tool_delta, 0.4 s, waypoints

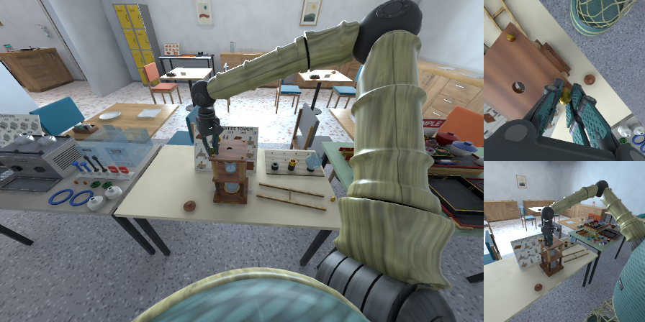R -130 417 558, -1 100 0, -90 -1 -44, 18. Base. Head -27 41. Camera 771, 0 66 76, 100 0 0

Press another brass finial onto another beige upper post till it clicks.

R499500502500500500482 B500500500
